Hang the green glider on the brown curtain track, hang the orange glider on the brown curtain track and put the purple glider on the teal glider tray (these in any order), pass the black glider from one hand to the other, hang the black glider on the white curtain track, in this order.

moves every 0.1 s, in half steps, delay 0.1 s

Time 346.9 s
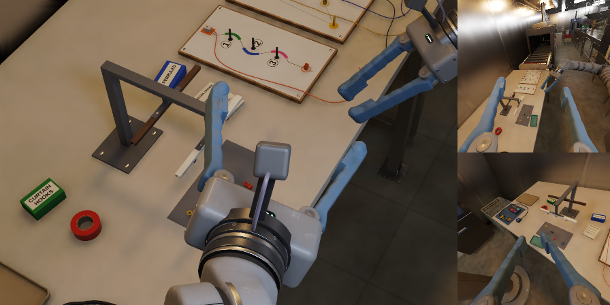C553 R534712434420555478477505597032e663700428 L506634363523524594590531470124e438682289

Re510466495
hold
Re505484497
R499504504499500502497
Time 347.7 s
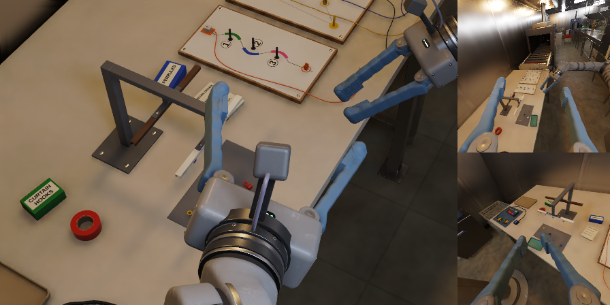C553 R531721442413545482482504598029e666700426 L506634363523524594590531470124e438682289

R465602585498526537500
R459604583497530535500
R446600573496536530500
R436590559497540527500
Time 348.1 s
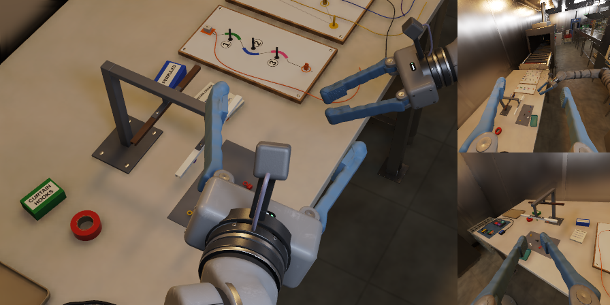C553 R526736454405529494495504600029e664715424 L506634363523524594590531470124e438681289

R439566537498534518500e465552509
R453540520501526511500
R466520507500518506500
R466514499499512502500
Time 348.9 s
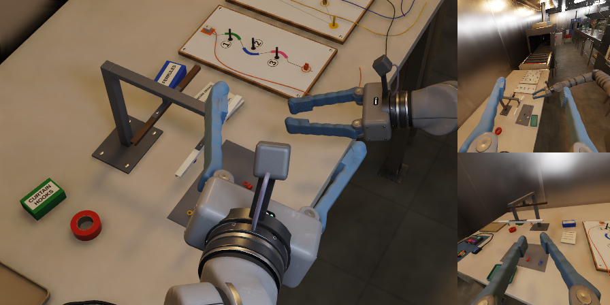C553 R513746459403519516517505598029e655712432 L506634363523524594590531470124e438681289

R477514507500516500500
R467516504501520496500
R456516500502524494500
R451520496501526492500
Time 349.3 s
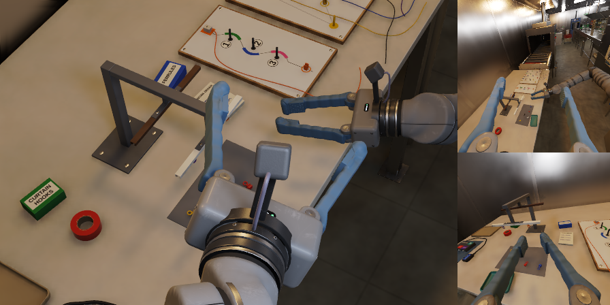C553 R508748460405519525527505596029e648708436 L506634363523524594590531470124e438681289

R437520493501532490500
R424518489502538488500
R424516487502536488500
R439514488502530488500
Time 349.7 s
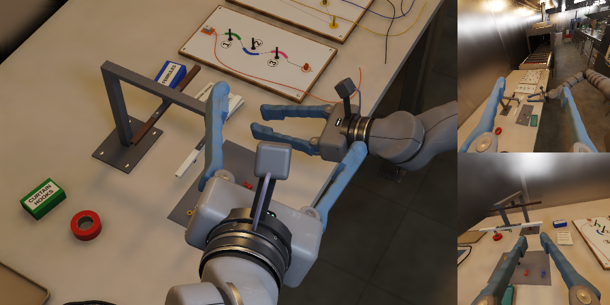C553 R495751459414524545546501589029e633711442 L506634363523525594590531470124e438681289

R463508492501520492500
hold
R492502497
hold
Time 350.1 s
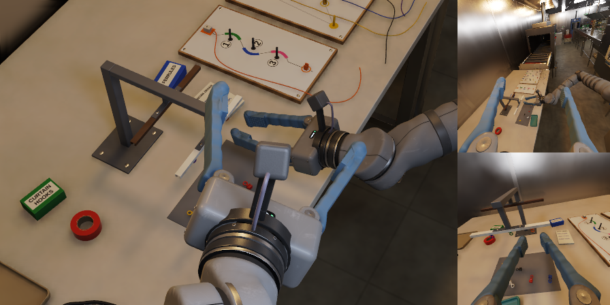C553 R492752458418526550552500585029e624713443 L506634363523524594590531470124e438681289

R498500499
hold
R500500500500500500487
hold
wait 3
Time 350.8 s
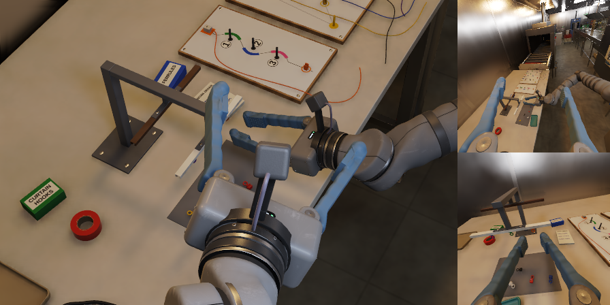C553 R492752458418526550552500585027e624713443 L506634363523524594590531470124e438682289

hold
hold
hold
R491500508
R480502514
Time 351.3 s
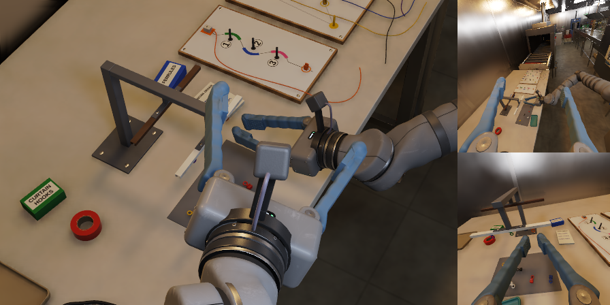C553 R491752458418526550552500585016e624713443 L506634363523524594590531470124e438682289

R472502520
R472502520
R476500515
R479500512
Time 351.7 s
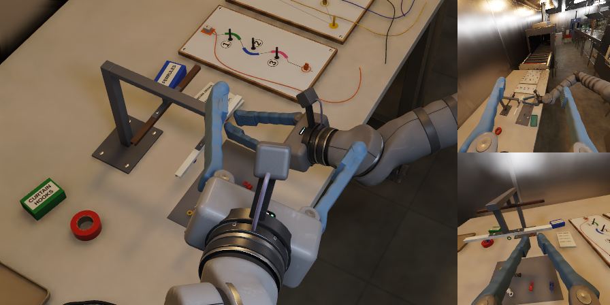C553 R487752461418526550552500586016e620714444 L506634363523524594590531470124e438681289

R487500508
hold
hold
hold
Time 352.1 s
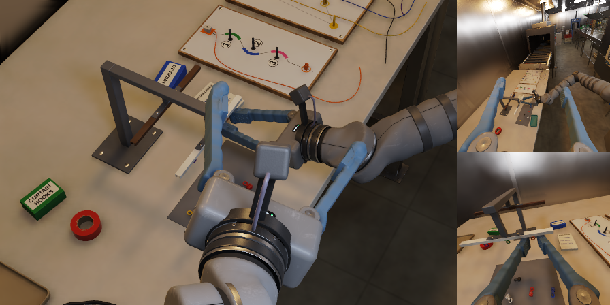C553 R485752462418526550552500585016e619714444 L506634363523524594590531470124e438681289

R500500500499500502483
hold
hold
hold
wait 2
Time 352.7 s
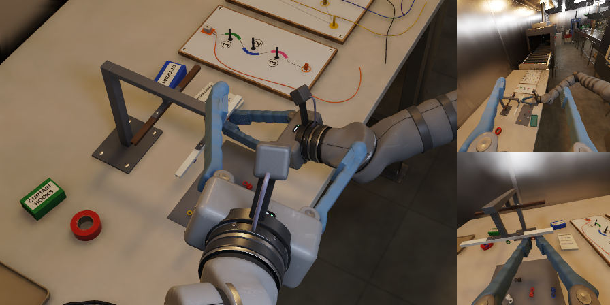C553 R485752462417526550552501585008e619714444 L506634363523524594590531470124e438682289

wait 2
R506500513
R516500527
R528500548
R538500563
R542500569
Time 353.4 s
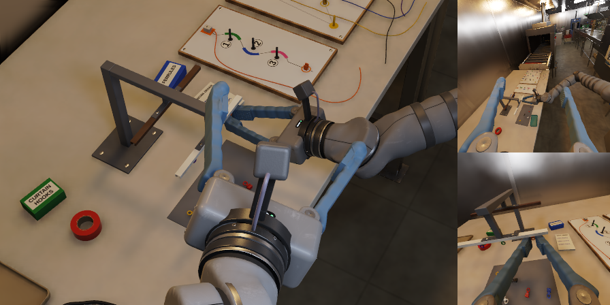C553 R488752467417526550552500585008e623713444 L506634363523524594590531470124e438682289

R538496568
R522482560
R502464551
R475452542
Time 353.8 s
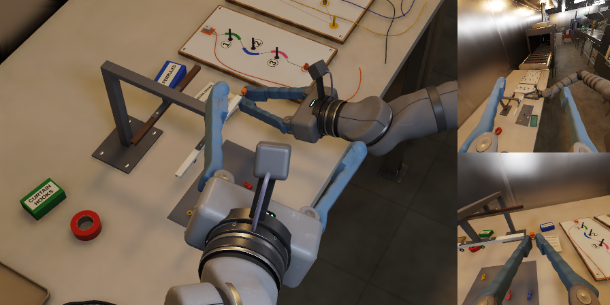C553 R494751478417526550552501586008e627710443 L506634363523524594590531470124e438682289

R453450539
R435462537
R425478536
R426492526
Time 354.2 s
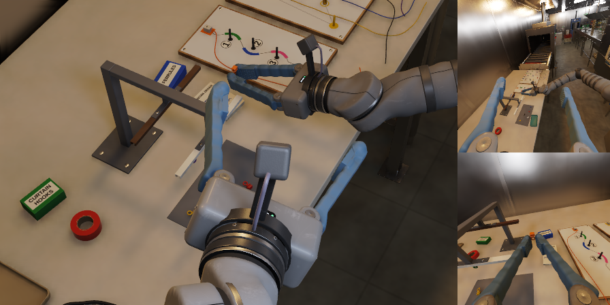C553 R484743485417526550552501586008e619707445 L506634363523524594590531470124e438681289

R432500513
R449500495
R464500482e464498501
R480500483
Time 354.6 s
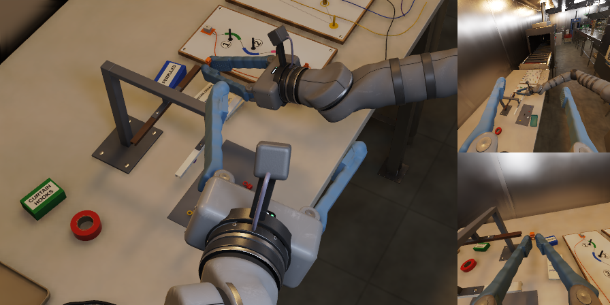C553 R475743486417526550552501586008e610707446 L506634363523524594590531470124e438681289

R491500489
hold
hold
hold
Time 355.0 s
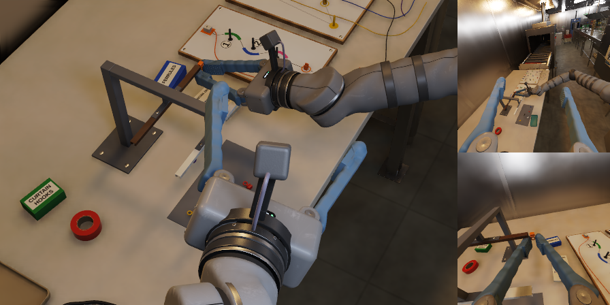C553 R474743484417526550552501585008e609707446 L506634363523524594590531470124e438682289

hold
R499500497
R497500495
R496502492
R496502492
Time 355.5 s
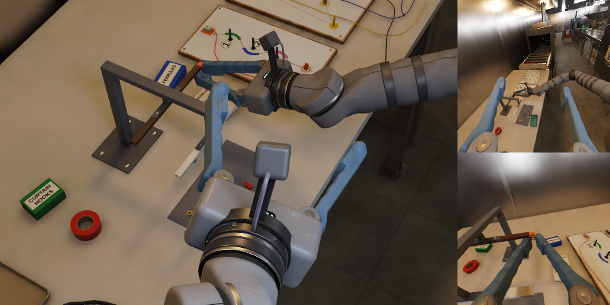C553 R473743484417526550552501585008e608707446 L506634363523524594590531470124e438682289

hold
hold
R499500497
hold
hold
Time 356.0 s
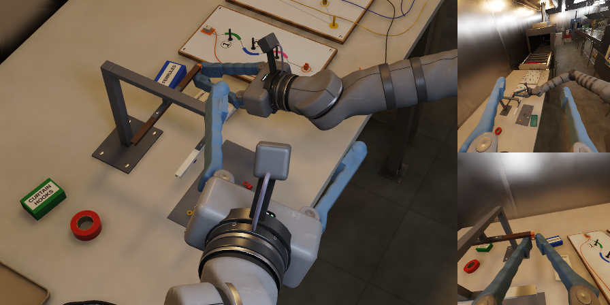C553 R473743483417526550552500585008e608707446 L506634363523524594590531470124e438682289

hold
R496500492
R491500484
R481500468
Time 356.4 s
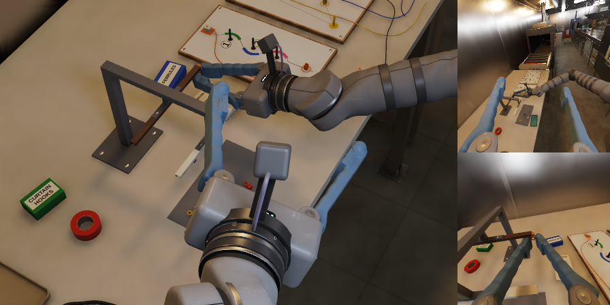C553 R472743481417526550552501586008e608707446 L506634363523524594590531470124e438682289

R474500458
R471500454
R474500458
R484500471
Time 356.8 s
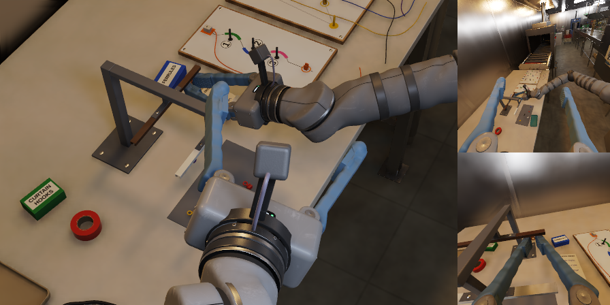C553 R468743475417526550552501585008e604709446 L506634363523524594590531470124e438682289

R491500484501500498500
hold
hold
hold
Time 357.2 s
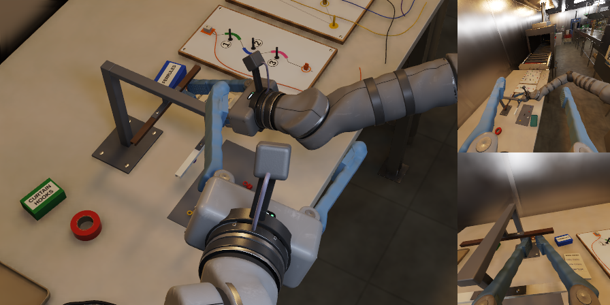C553 R467743473418526550552500585008e602709445 L506634363523524594590531470124e438682289

hold
R502500501500500500510
R502500501500500500508
hold
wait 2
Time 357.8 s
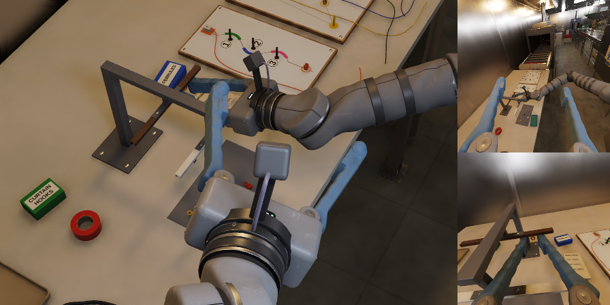C553 R467743473418526550552500585017e603709445 L506634363523524594590531470124e438682289

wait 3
R511500493
R526498486
R550488477
R571478471
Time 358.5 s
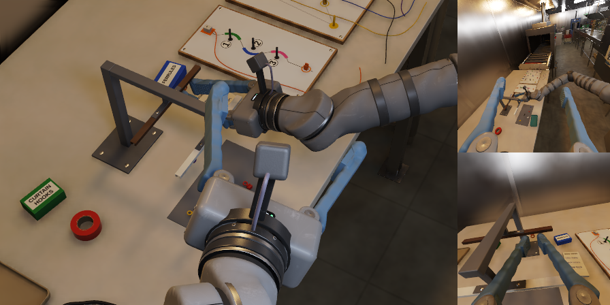C553 R472742471418526550552500585017e606708446 L506634363523524594590531470124e438682289

R593472462
R601478450
R586502432
R557530418
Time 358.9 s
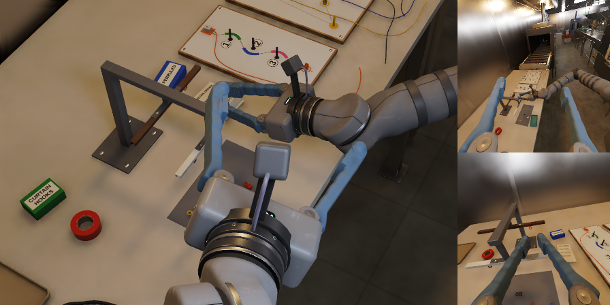C553 R486739464418526550552500585017e620707445 L506634363523524594590531470124e438682289

R521558408
R489570408e460552495
R467564430e442548495
R457546458e440536497
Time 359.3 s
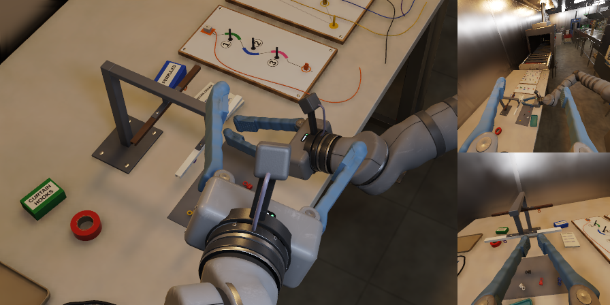C553 R487749449418526550552500585017e617714444 L506634363523524594590531470124e438682289

R457526490e450520498
R460512506
R468504514
R475502513
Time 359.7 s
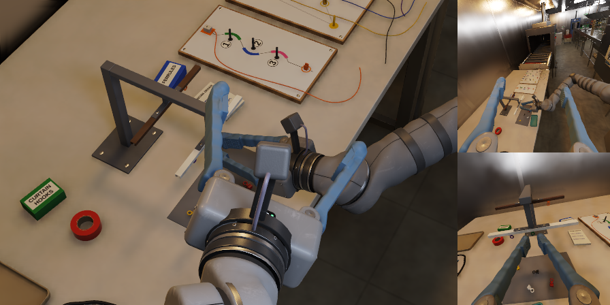C553 R480752449418526550552500585017e610716444 L506634363523524594590531470124e438681289

R485500508
hold
hold
hold
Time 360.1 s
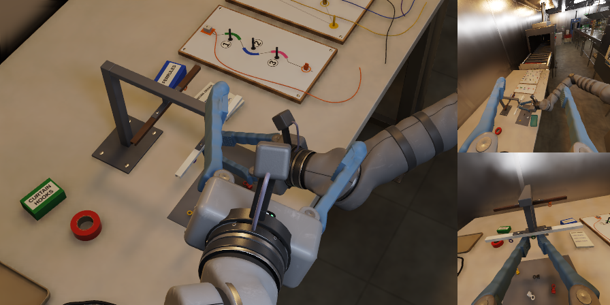C553 R478752450418526550552500585017e609716444 L506634363523524594590531470124e438681289

R500500500500500500483
hold
hold
hold
hold
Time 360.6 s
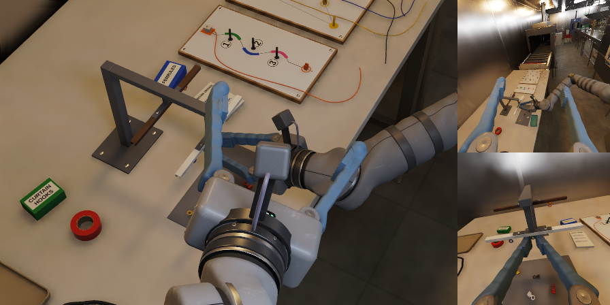C553 R478752450418526550552500585008e609716444 L506634363523524594590531470124e438682289

hold
R509500516
R519500532
R534500556
R543500572
R550500582
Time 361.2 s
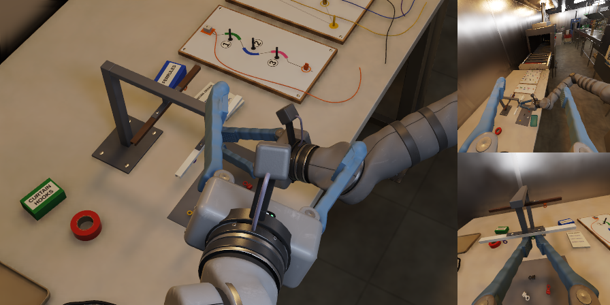C553 R481752455418526550552500585008e614714444 L506634363523524594590531470124e438682289

R553500587
R551500587
R548498584
R538490574
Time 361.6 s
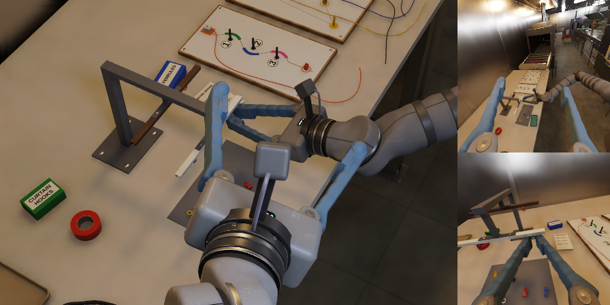C553 R490753469417526550552500585008e624711444 L506634363523524594590531470124e438682289

R526480568
R497460554e500470506
R470448545e473466510
R442452542e445472513
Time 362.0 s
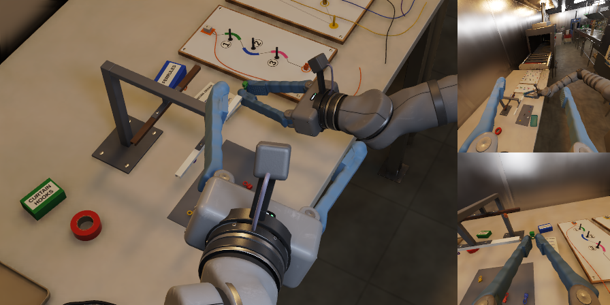C553 R492747481417526550552500585008e626707444 L506634363523524594590531470124e438682289

R424470538e426484513
R417486533e418496511
R422496520e420502505
R439498500e440504503
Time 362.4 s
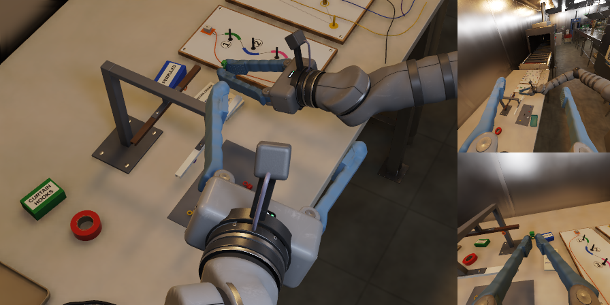C553 R479744487417526550552500586008e614705446 L506634363523524594590531470124e438681289

R459500484e460504501
R479500482e479504499
R491500489e492502499
Re496502499
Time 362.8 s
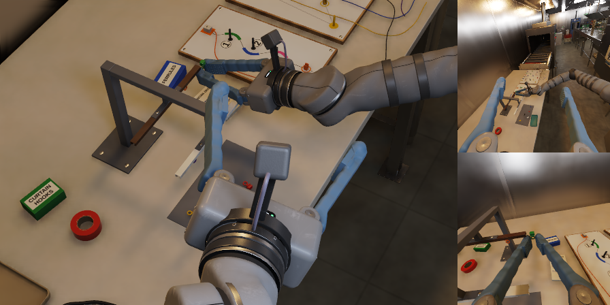C553 R474743485418526550552500585008e609706446 L506634363523524594590531470124e438681289

hold
hold
hold
R497500497
R496502494
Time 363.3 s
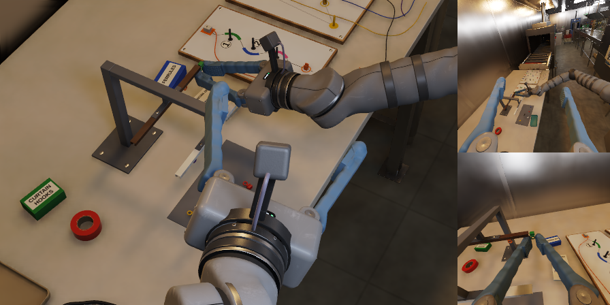C553 R474744484418526550552500585008e608706446 L506634363523524594590531470124e438682289

R494502492
R496500492
R497500495
hold
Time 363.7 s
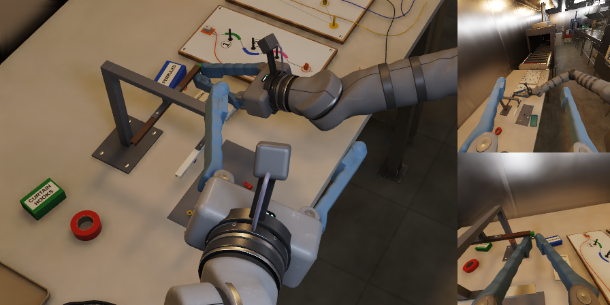C553 R473744483418526550552500585008e608706446 L506634363523524594590531470124e438682289

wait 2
R496500492
R492500487
R487500481
R487500481
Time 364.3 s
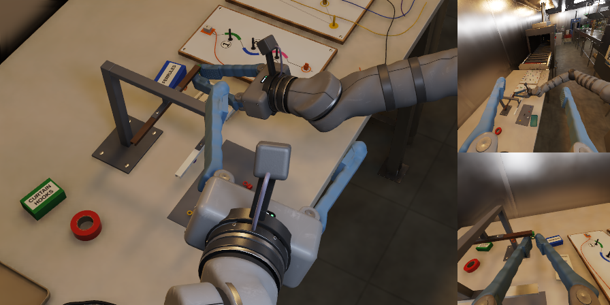C553 R472744481418526550552500585008e607706446 L506634363523524594590531470124e438682289

R491500484
hold
hold
R500500500
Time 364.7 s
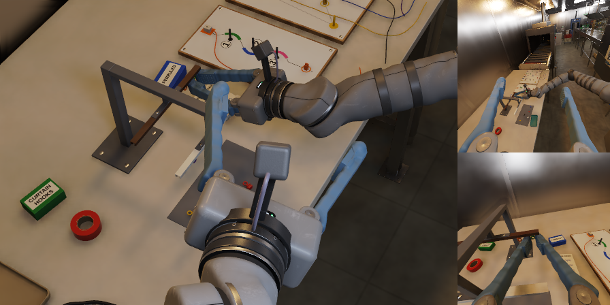C553 R471744479418526550552500585008e606707446 L506634363523524594590531470124e438682289

hold
hold
R500500500500500500510
R500500500500500500508
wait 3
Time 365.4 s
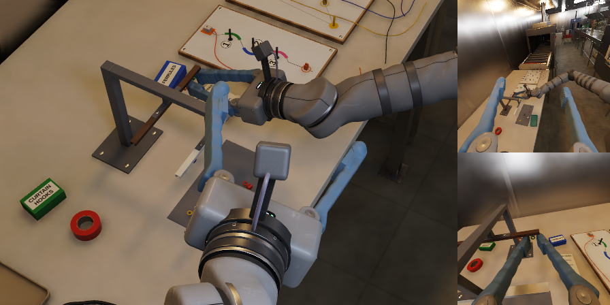C553 R471744479418526550552500585019e606707446 L506634363523524594590531470124e438682289

hold
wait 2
R513500494
R529498484
R553486469
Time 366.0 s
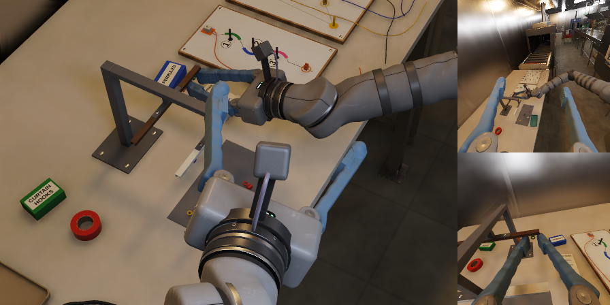C553 R473744478418526550552500585017e607707446 L506634363523524594590531470124e438682289

R572472457
R591470444
R598478434
R574500417e564500492
